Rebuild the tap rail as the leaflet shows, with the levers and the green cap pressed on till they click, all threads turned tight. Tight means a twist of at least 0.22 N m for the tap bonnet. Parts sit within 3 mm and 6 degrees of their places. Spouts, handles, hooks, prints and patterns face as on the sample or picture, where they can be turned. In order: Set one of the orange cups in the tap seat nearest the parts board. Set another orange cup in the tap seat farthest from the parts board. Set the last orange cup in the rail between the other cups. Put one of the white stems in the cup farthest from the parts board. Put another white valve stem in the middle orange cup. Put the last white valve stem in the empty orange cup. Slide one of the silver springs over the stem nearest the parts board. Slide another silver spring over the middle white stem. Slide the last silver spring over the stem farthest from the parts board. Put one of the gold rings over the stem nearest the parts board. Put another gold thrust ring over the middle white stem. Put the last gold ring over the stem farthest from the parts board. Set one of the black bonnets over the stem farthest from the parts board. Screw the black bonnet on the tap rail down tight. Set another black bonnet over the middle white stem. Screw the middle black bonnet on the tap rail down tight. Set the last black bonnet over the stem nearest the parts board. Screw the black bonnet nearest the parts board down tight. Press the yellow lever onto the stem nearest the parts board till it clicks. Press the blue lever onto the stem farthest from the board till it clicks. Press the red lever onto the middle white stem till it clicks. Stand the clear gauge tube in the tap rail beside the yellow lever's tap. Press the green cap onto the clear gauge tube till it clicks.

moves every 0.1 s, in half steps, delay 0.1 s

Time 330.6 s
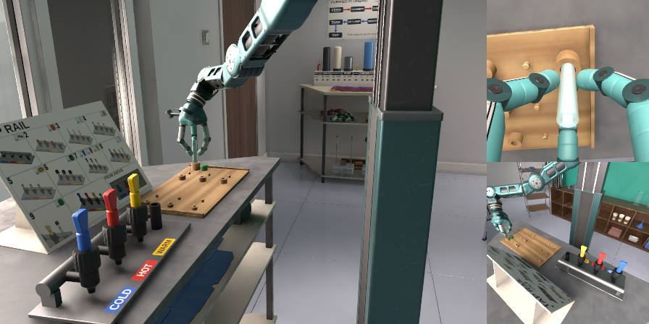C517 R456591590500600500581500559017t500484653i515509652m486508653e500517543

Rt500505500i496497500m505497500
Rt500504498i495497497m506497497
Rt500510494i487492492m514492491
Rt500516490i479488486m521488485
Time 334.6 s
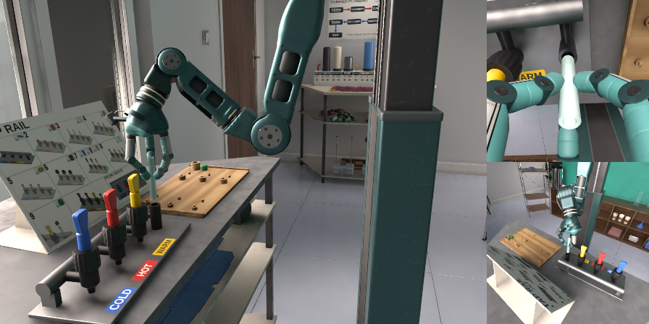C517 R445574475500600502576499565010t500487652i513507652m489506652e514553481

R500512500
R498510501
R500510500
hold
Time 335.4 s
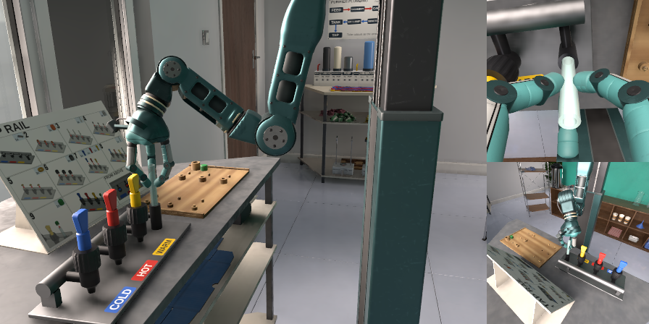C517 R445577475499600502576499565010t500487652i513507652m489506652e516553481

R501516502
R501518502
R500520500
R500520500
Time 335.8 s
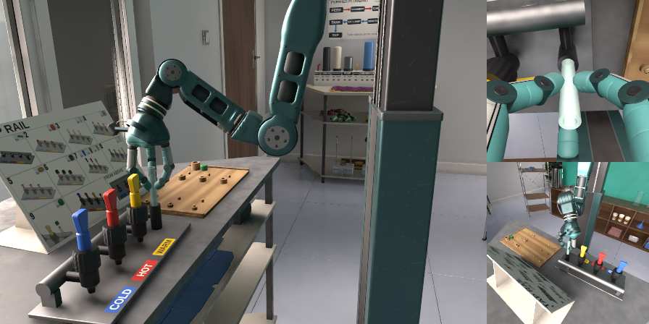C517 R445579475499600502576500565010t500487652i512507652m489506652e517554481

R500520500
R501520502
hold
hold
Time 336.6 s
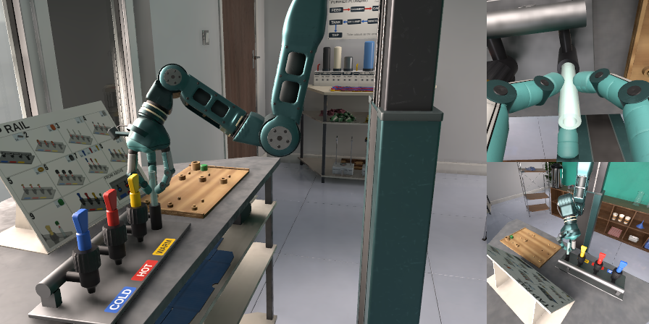C517 R445581475499600502576499565010t500487652i513507652m489506652e517554481

Rt500499500i501500500m499500500
Rt500499500
Rt500498500i501501500m499501500
Rt500498500i501501500m498501500
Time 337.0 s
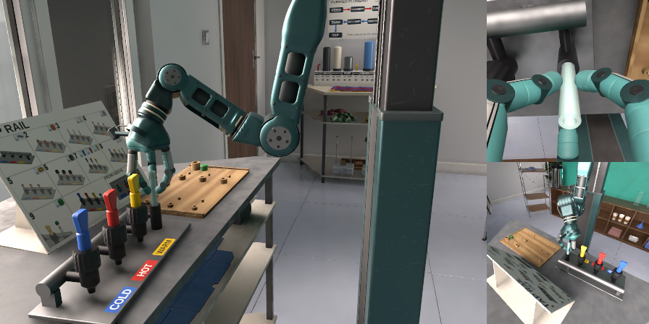C517 R445582475500600502576499565014t500485652i514508652m488507652e517554481

Rt500494500i505503500m494504500
Rt500494500i506503500m493504500
Ri504502500
hold
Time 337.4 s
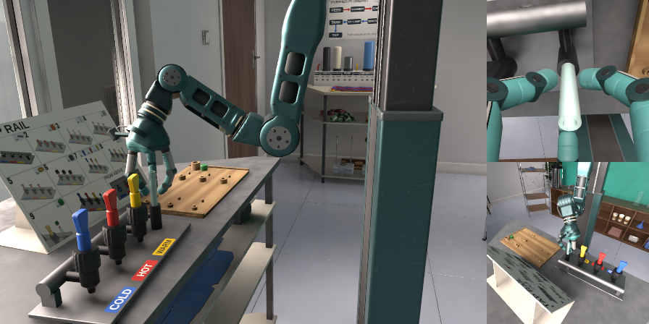C517 R445582475500600502576499565026t500479652i519511652m482511652e517554481

R500496500t500497500i502501500m497502500
R500478500t500496500i503501500
R500456500m498501500
R498430501
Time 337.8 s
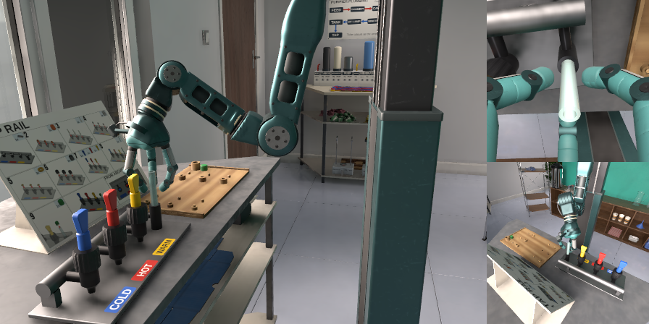C517 R445577475500600502576499565033t500475652i521512652m479512652e515553481

R495414507
R485426535
R475452563
R470486584502500499500
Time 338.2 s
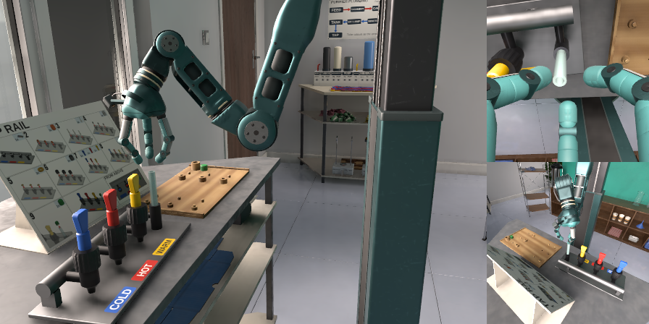C517 R442562482499600502576499565034t500475652i522513652m479512652e503550484

R472514592
R476526596501500502500
R483528600
R489526599
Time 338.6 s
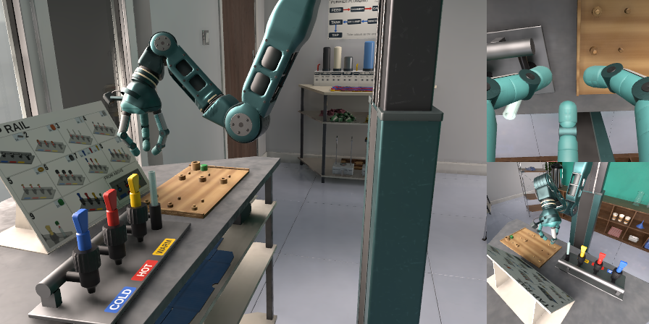C517 R437566503499600502576499565034t500475652i522513652m479512652e500548493

R493528599503500501500
R499526600
R505526599503500501500
R511524598
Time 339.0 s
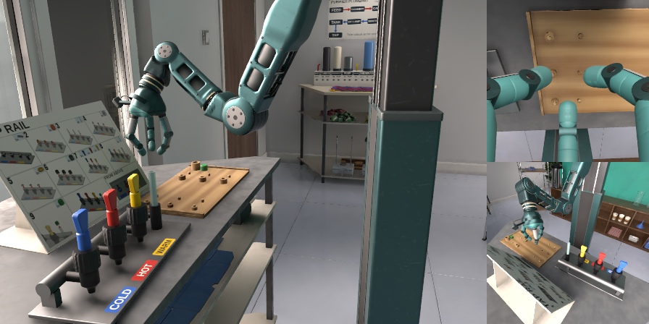C517 R436572525499600503576499565034t500475652i522513652m479512652e499545502

R517524597503500501500
R522524597
R528526596503500501500
R532524594
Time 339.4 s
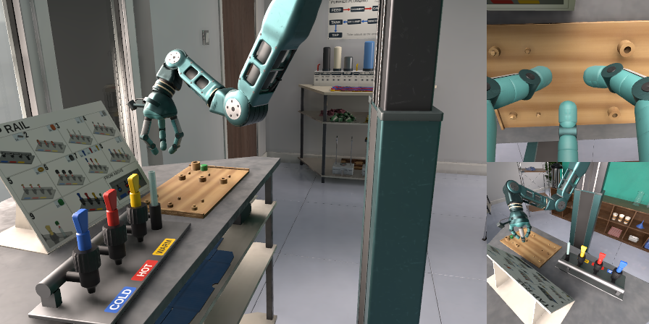C517 R441578547498600504576499565034t500475652i522513652m479512652e500542512

R536522594501500502500
R541522591
R545524589503500501500
R548522588
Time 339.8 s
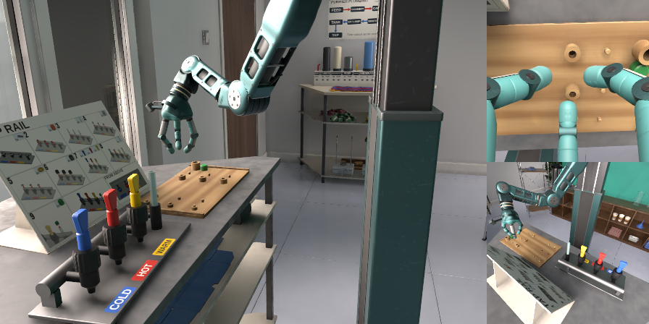C517 R450583567497600504576499565034t500475652i522513652m479512652e502537523

R554524585503500501500
R554532576
R548540565503500501500
R533544541
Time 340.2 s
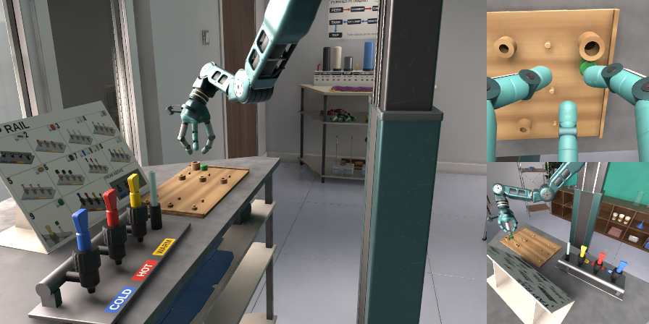C517 R461590584497600505576499565034t500475652i522513652m479512652e506531533

R517540520
R506524506
hold
hold
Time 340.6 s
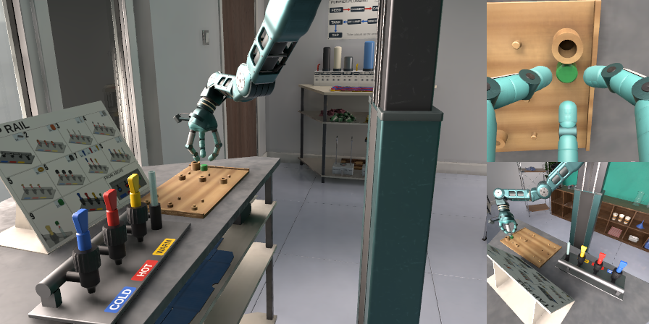C517 R464595587497600506576499565034t500475652i522513652m479512652e506529535

hold
hold
R498510501
R498522501
R498530501
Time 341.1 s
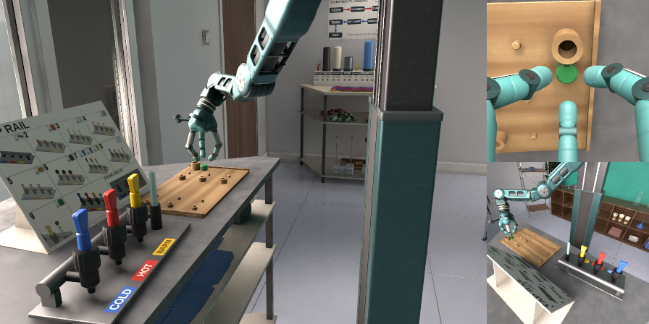C517 R464597587497600506576499565034t500475652i522513652m479512652e506528536

R498530501
R500526500
R500518500
R500508500
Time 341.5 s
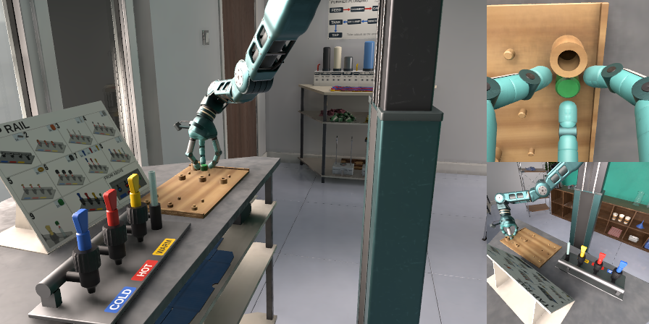C517 R463603587497600506576499565034t500475652i522513652m479512652e505526538

hold
hold
Rt500502500i498499500m502499500
Rt500504500i496498500m504498500
hold
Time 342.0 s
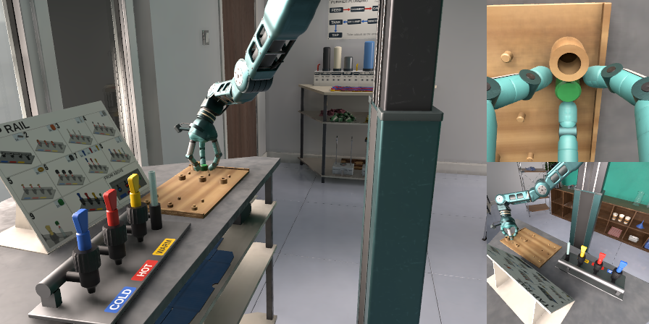C517 R463604587497600506576499565031t500476652i521512652m480512652e505526538

Rt500504500i496498500m504498500
Rt500504500i496498500m504498500
Rt500504500i496498500m504498500
Rt500504500i496498500m504498500
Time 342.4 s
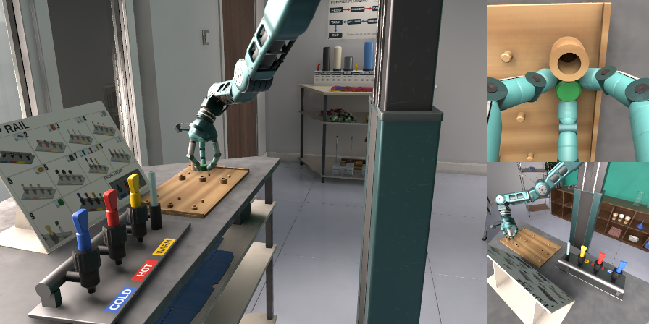C517 R463604587497600506576499565022t500481652i517510653m484509653e505526538

Rt500505498i493496497m507496497
Rt500516492i479488487m521488487
Rt500526484i467481474m533481474
R500498500t500529481i465480470m536480469
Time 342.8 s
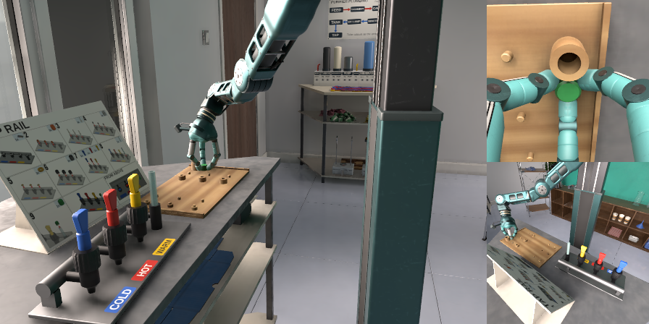C517 R463604587497600506576499565018t500483652i515509652m486508652e505526538

R499480498t500528482m535480471
R496462488i466480472
R493456461t500527483
R490462430
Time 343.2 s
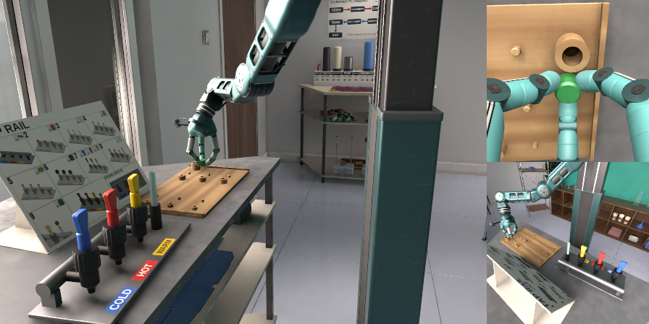C517 R463597583497600506576499565017t500484651i514508651m486508651e506532532

R487466412
R483466403
R482468401497500499500
R484470402
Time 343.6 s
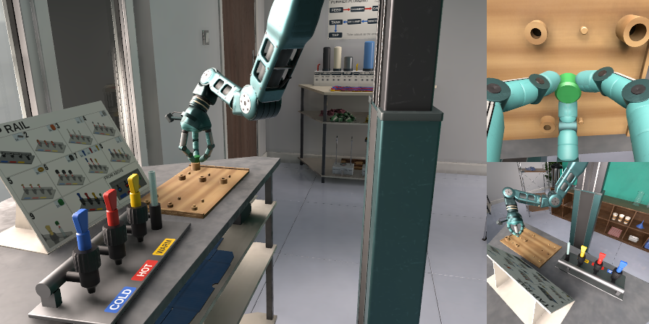C517 R459589563497600506576499565017t500484651i514508651m486508651e509543516

R484470402
R483468403
R483468403
R484468402
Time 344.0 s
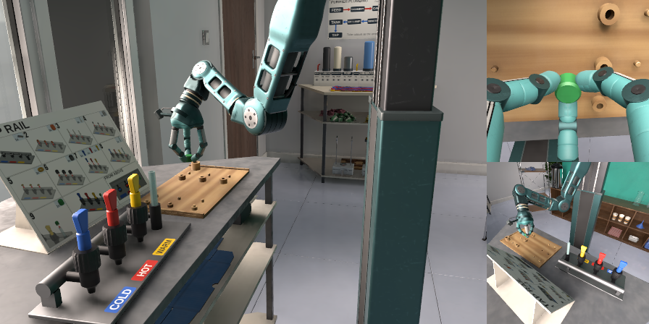C517 R456582542497600506576499565017t500484651i514508651m486508651e511549503

R484468402497500499500
R483470403
R483470403
R483468403
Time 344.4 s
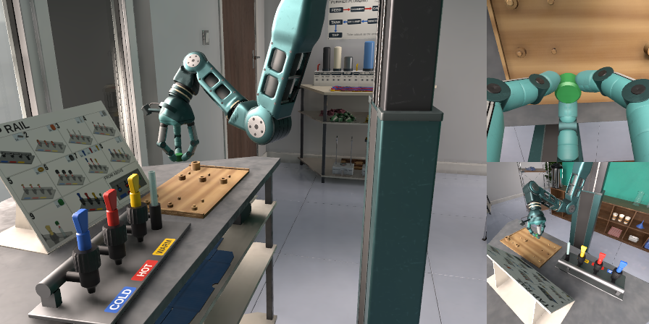C517 R452576520497600505576499565017t500484651i514508651m486508651e512551494

R483468403
R483468403497500499500
R484468402
R484468405
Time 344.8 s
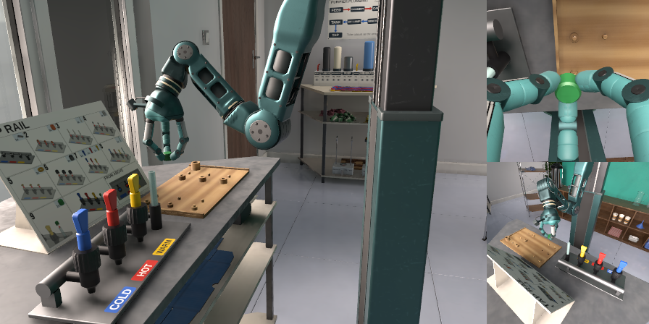C517 R449568498498600505576499565017t500484651i514508651m486508651e511552488

R484470405
R485470406
R488474425
R490482447
